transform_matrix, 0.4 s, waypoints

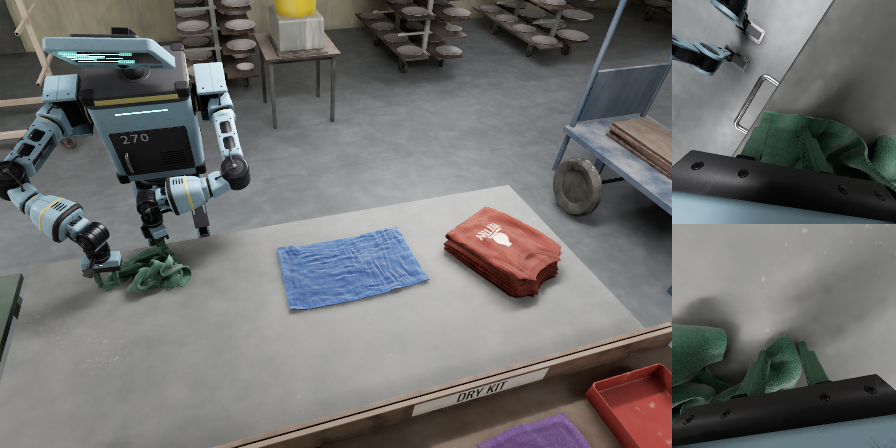R 510 -189 817, 1 -6 -100, -3 -100 6, 40. L 375 -21 816, 0 0 -100, 93 38 1, 39. Base. Camera 1696 245 2004, -72 22 -66, 26 96 3
right matrix: 1.000 -0.027 0.007 0.510 -0.027 -0.998 -0.062 -0.189 0.008 0.062 -0.998 0.817; gripper: 0.040
left matrix: -0.378 0.926 0.005 0.375 0.926 0.378 0.003 -0.021 0.001 0.005 -1.000 0.816; gripper: 0.039
base: 0.000 0.000 0.000

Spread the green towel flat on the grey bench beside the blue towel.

right matrix: 1.000 -0.029 0.005 0.510 -0.028 -0.998 -0.063 -0.189 0.007 0.063 -0.998 0.812
left matrix: -0.379 0.925 0.004 0.375 0.925 0.379 0.002 -0.021 0.001 0.004 -1.000 0.810; gripper: 0.036
